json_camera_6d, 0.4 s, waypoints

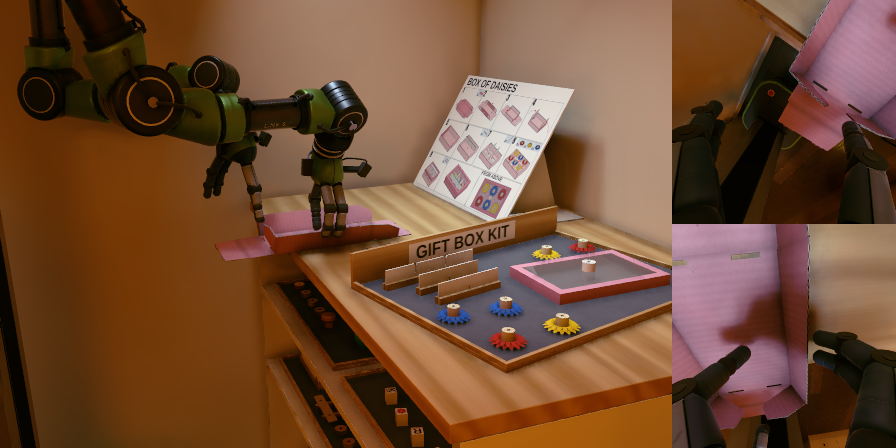R -22 11 1320, -3 99 16, 33 16 -93, 65, tips 0 -45 139, 12 38 138, -12 38 138. L -194 -43 1361, -9 91 39, 70 34 -63, 126, tips 0 75 146, 12 -74 147, -12 -74 147. Base. Camera 413, -3 -96 -28
{"right": {"position": [-0.022, 0.011, 1.320], "rotation": [0.944, -0.024, 0.329, 0.329, 0.165, -0.930], "gripper": 0.065, "thumb": [0.000, -0.045, 0.139], "index": [0.012, 0.038, 0.138], "middle": [-0.012, 0.038, 0.138]}, "left": {"position": [-0.194, -0.043, 1.361], "rotation": [0.709, -0.222, 0.670, 0.700, 0.337, -0.629], "gripper": 0.126, "thumb": [0.000, 0.075, 0.146], "index": [0.012, -0.074, 0.147], "middle": [-0.012, -0.074, 0.147]}, "base": [0.000, 0.000, 0.000]}

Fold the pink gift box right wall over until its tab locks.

{"right": {"position": [-0.045, -0.037, 1.353], "rotation": [0.920, 0.115, 0.376, 0.340, 0.248, -0.907], "gripper": 0.060, "thumb": [0.000, -0.040, 0.137], "index": [0.012, 0.037, 0.139], "middle": [-0.012, 0.038, 0.138]}, "left": {"position": [-0.214, -0.027, 1.323], "rotation": [0.710, -0.218, 0.670, 0.703, 0.287, -0.651], "gripper": 0.126, "thumb": [0.000, 0.076, 0.146], "index": [0.012, -0.075, 0.147], "middle": [-0.012, -0.073, 0.147]}, "base": [0.000, 0.000, 0.000]}
